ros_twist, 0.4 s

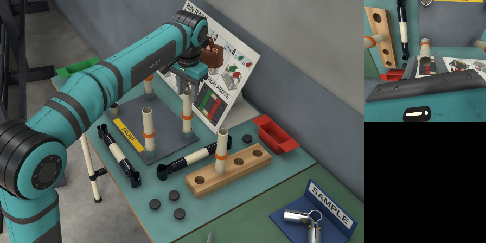R 689 -139 993, 0 1 -100, 34 94 1, 41. Camera -215 -468 1798, 68 26 -69, 35 -94 0

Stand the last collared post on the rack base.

twist: {linear: {x: -0.080, y: -0.099, z: 0.100}, angular: {x: -0.01, y: 0.01, z: -0.11}}
gripper: {position: 0.059}
